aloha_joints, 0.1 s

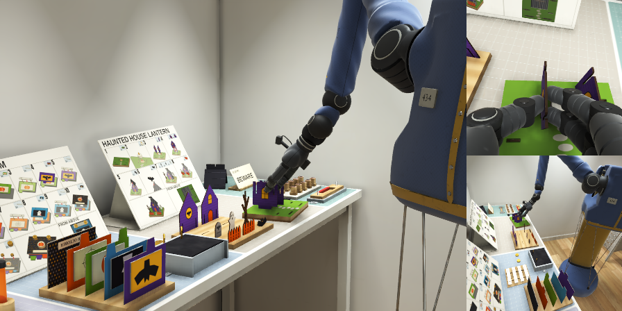R joints 32 130 -115 131 23 -28 -159, 128 -832 80, 40 -49 -78, -74 -67 4, 0, tips 0 -10 176, 15 10 178, -15 11 178. Torso joints 714. Base. Camera 1143 1126 551, -41 -90 -17, -91 41 0
[0.564, 2.274, -2.007, 2.293, 0.404, -0.488, -2.773, 0.00, 0.000, -0.010, 0.176, 0.015, 0.010, 0.178, -0.015, 0.011, 0.178, 0.714, 0.000, 0.000, 0.000]

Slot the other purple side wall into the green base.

[0.566, 2.270, -2.010, 2.291, 0.406, -0.492, -2.775, 0.00, 0.000, 0.001, 0.171, 0.015, -0.001, 0.173, -0.015, 0.001, 0.174, 0.714, 0.000, 0.000, 0.000]
